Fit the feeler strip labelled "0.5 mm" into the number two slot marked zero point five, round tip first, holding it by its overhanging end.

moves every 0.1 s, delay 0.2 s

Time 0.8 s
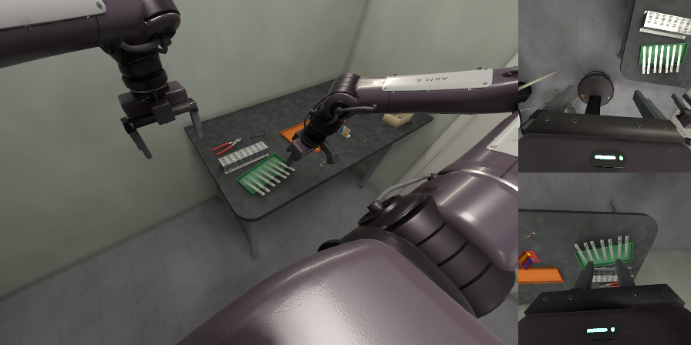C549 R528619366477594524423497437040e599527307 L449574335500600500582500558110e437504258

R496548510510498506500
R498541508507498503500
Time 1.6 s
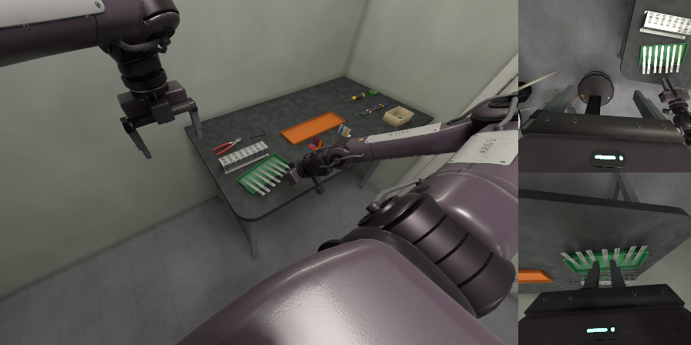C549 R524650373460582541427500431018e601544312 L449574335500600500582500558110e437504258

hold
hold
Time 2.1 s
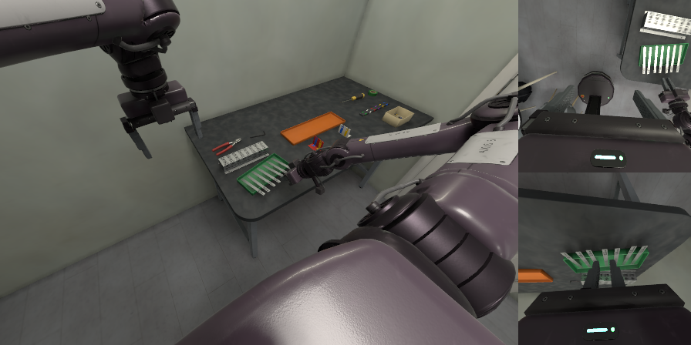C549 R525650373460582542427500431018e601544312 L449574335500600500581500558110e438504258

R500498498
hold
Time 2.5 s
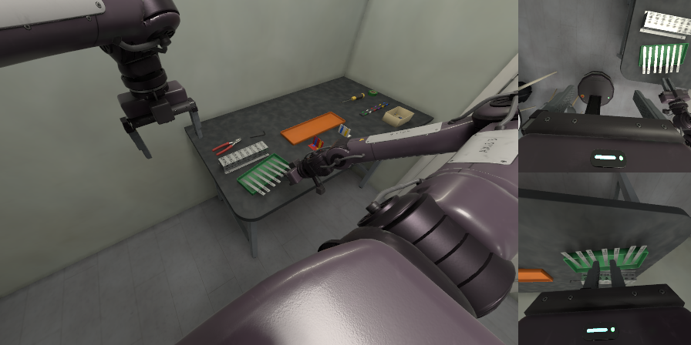C549 R525650373460582542427500431018e601544312 L449574335500600500582500558110e438504258

R495509502
R493516506
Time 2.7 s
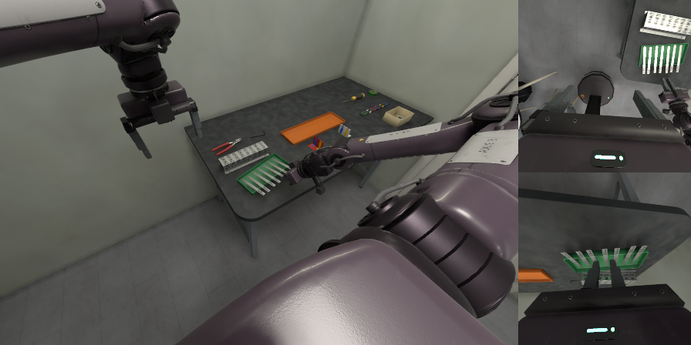C549 R525650373460582542427500431018e601544312 L449574335500600500582500558110e438504258

R490520509
R489520509
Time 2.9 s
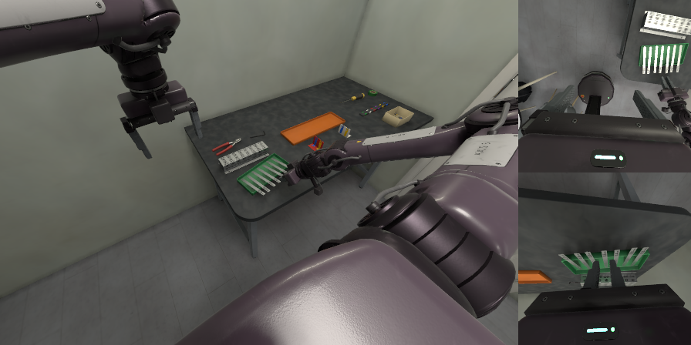C549 R523653374460582542427500431018e601547312 L449574335500600500582500558110e438504258

R490518508
R492516507
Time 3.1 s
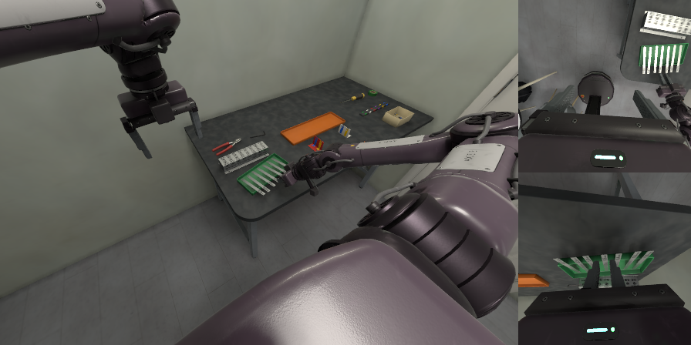C549 R521658377460582542428500431018e600554313 L449574335500600500582500558110e438504258

R493513507
R495509504
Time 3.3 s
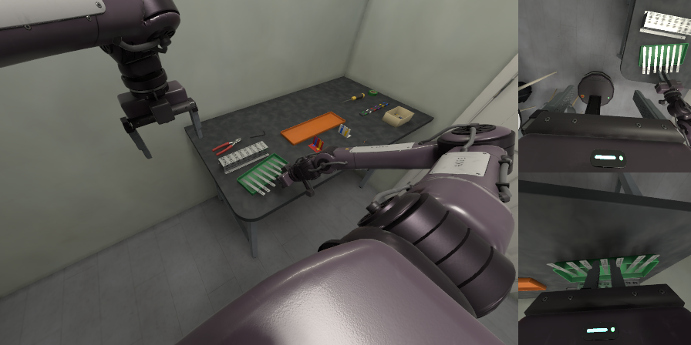C549 R519662379460582541428500431018e599561314 L449574335500600500582500558110e438504258

R497505501500500499482
R499502500
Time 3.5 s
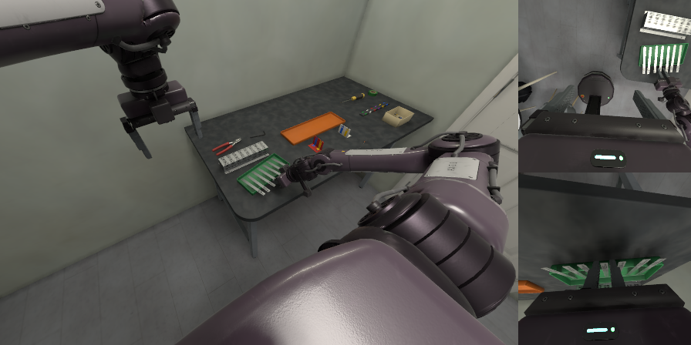C549 R517665380460582542428500431018e598566315 L449574335500600500582500558110e438504258

hold
hold
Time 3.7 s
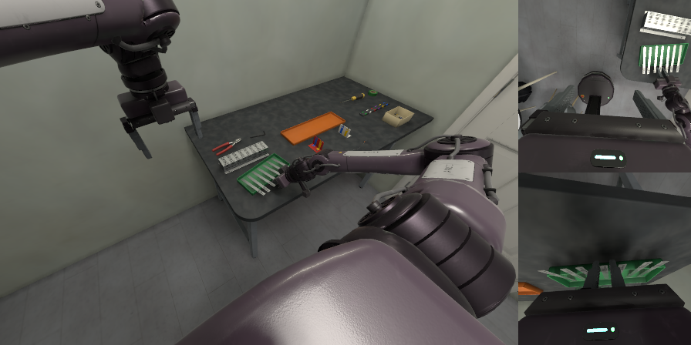C549 R517666381461582541428500431018e597568315 L449574335500600500582500558110e438504258

hold
hold
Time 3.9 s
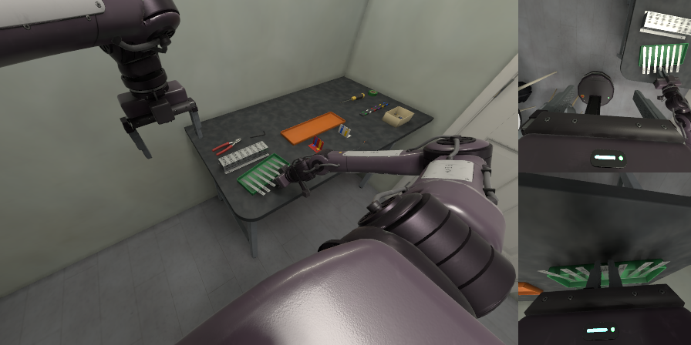C549 R517666381461582541428500431012e597568315 L449574335500600500582500558110e438504258

R500489499
R499478499501499500500
R493466502505493496500
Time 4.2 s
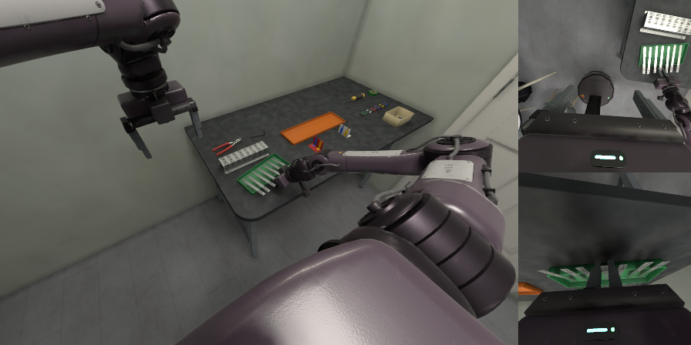C549 R517666381461582541428500431011e597568315 L449574335500600500582500558110e438504258

R487460505510485492500
R481466509515478487500
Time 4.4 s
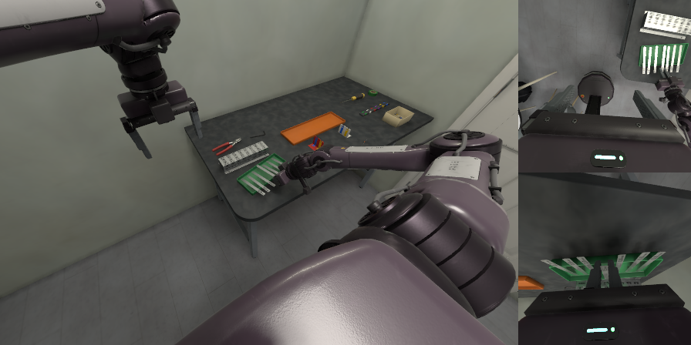C549 R517660381461582542429502430011e598565315 L449574335500600500582500558110e438504258

R477475512519473484500
R475480513520470482500
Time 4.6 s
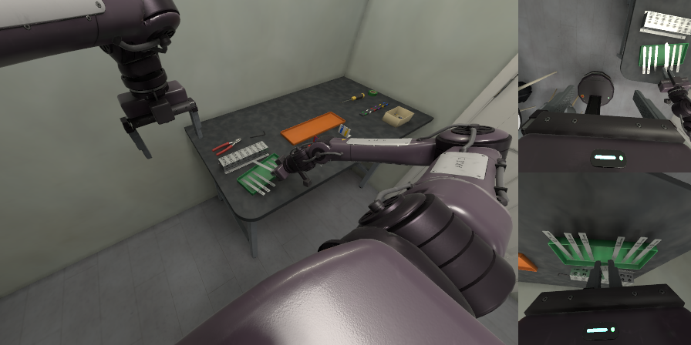C549 R513651383461581544440514421011e598562315 L449574335500600500582500558110e438504258

R475482513520470481500
R475482513520471481500
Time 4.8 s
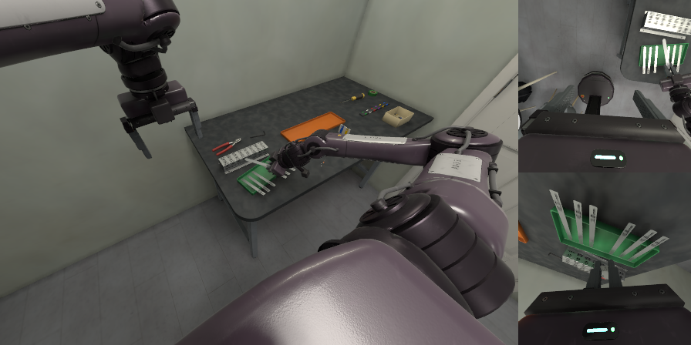C549 R508647386461579548462533414011e597564316 L449574335500600500582500558110e438504258

R475480513520471480500
R475479512519471479500
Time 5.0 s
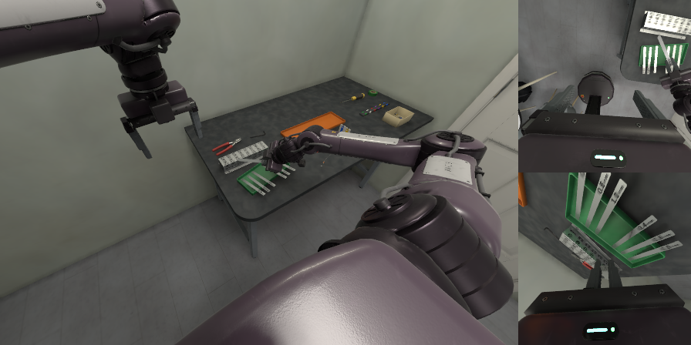C549 R502643389461577551488550414011e594568318 L449574335500600500582500558110e438504258

R475478512519472479500
R475478512518472479500
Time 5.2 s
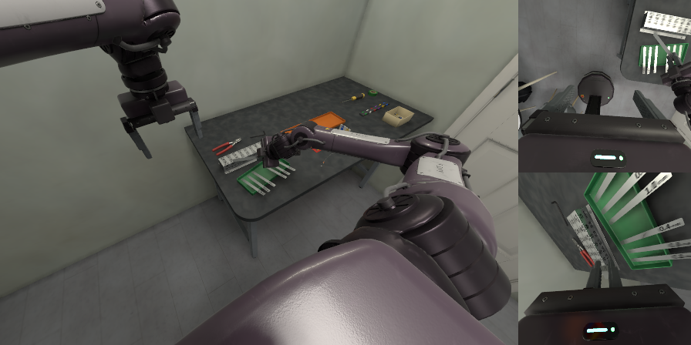C549 R497639393462575553515562423011e591571320 L449574335500600500582500558110e438504258

R476478512518472478500
R476478512518472477500
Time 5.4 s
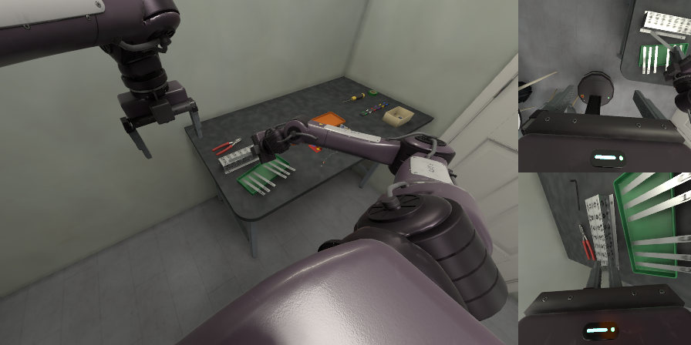C549 R491634396462574556541567438011e587574322 L449574335500600500581500558110e438504258

R475479512518472477500
R474482512517472477500
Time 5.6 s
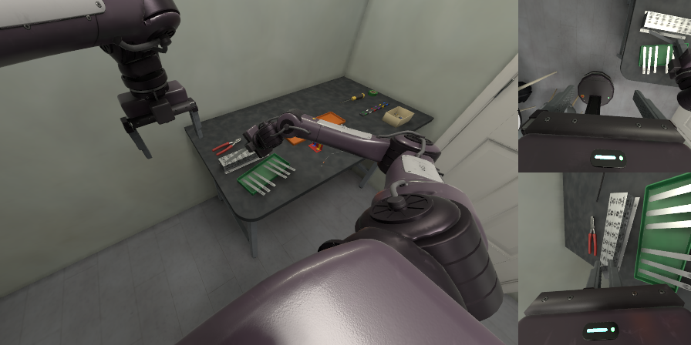C549 R486629398462573557564565459011e583575325 L449574335500600500582500558110e438504258

R474485512517471476500
R474489512517471476500
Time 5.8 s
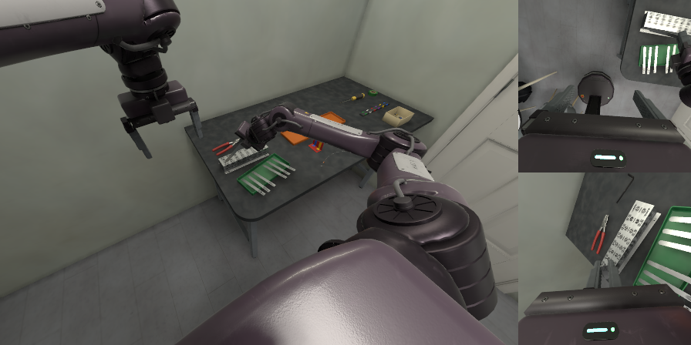C549 R480625402462572559581556483011e578576328 L449574335500600500582500558110e438504258

R475493512517471476500
R477498510515474478500
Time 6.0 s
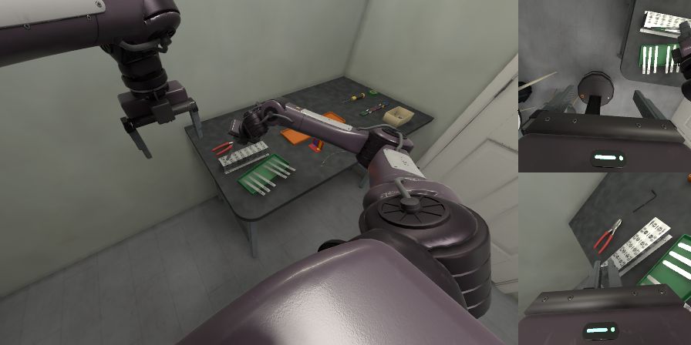C549 R474623405462571559591541509011e572575331 L449574335500600500582500558110e438504258

R481501508512478481500
R487502505509485487500
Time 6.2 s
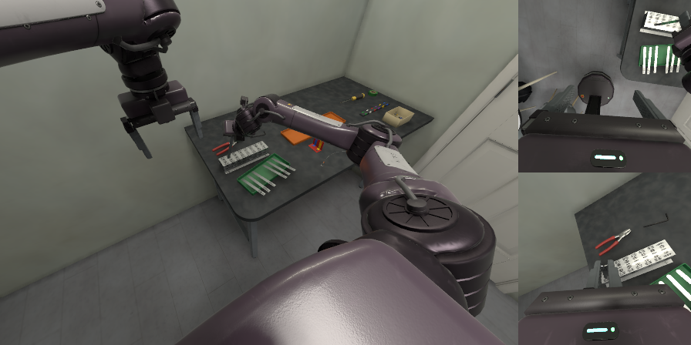C549 R469622408462571560592521533011e567575334 L450574335500600500582500558110e438504257

R492502503506491493500
R497501500503496497500
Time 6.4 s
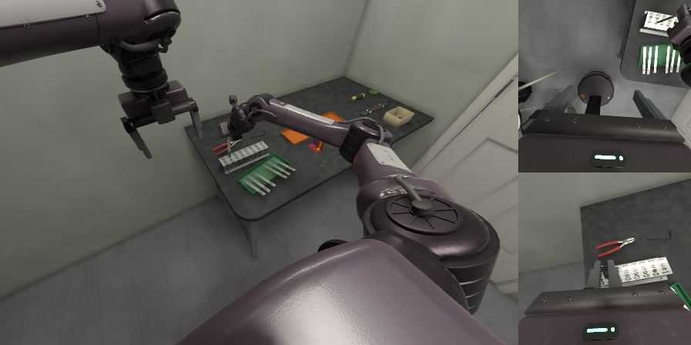C549 R465622410463571560588506547011e562574336 L450574335500600500582500558110e438504257

hold
R500499498500500500500
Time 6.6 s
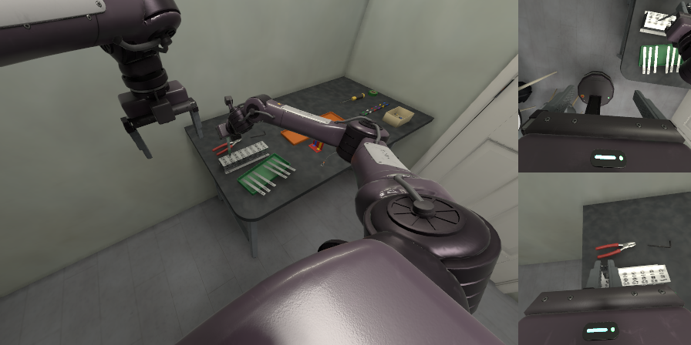C549 R464623410462570561585501552011e560573336 L450574334500600500582500558110e438504257

hold
hold
R499502499500499499500
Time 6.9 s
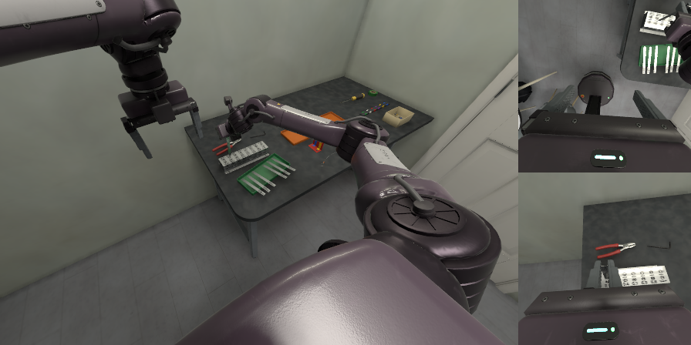C549 R464623410462570561585500552011e560573336 L450574334500600500582500558110e438504257

R498506499
R498508499
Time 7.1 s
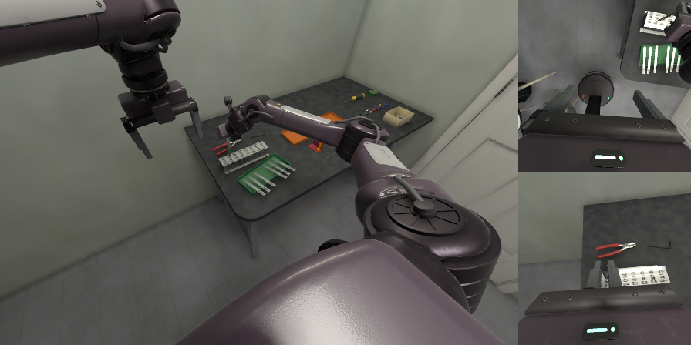C549 R464623410462570561585501552011e560573336 L450574335500600500582500558110e438504257

R499507499499500500500
R499505499
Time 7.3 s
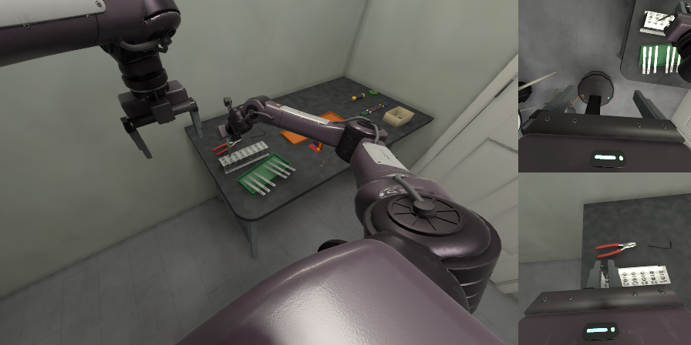C549 R463625410462570560585500553011e559574336 L450574335500600500582500558110e438504257

R499503499
R500502499
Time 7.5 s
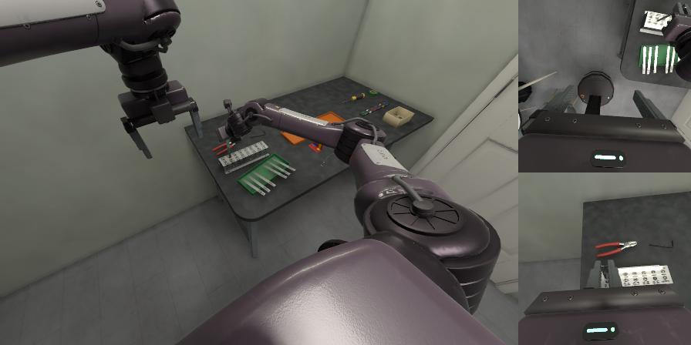C549 R463627411463571560585500553011e559574336 L450574335500600500582500558110e438504257

hold
R499500499
